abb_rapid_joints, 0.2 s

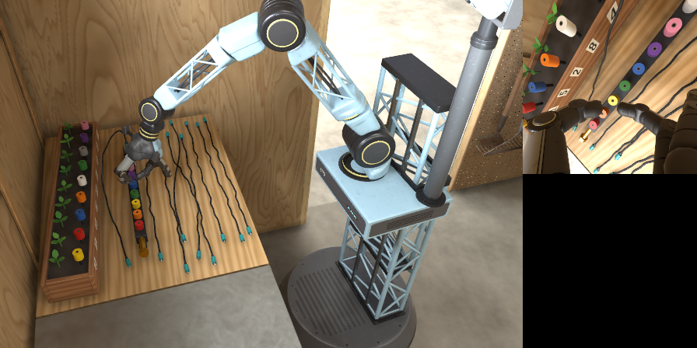R joints 10 31 -14 104 33 26 105, 778 -227 1012, 40 -2 -92, -81 -47 -34, 21, tips 0 -23 158, 30 124 157, 0 21 160, -30 125 157. Torso joints 513. Base. Camera 823 1014 2073, -28 -70 -66, -93 36 2
MoveAbsJ [9.7,31.2,-13.5,104.3,32.6,26.2,105.1], vmax, fine, tool0;
g_MoveTo 21.5;
Set_thumb [0.0,-23.4,157.8];
Set_index [30.3,124.5,157.2];
Set_middle [0.0,21.4,160.0];
Set_ring [-30.3,124.7,156.8];
Set_torso [513.0];
Set_base [0.0,0.0,0.0];

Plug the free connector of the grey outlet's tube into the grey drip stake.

MoveAbsJ [2.2,33.9,-18.4,99.7,30.7,34.5,117.6], vmax, fine, tool0;
g_MoveTo 21.2;
Set_thumb [0.0,-23.1,158.1];
Set_index [30.3,123.9,157.6];
Set_middle [0.0,21.5,159.9];
Set_ring [-30.3,125.3,156.7];
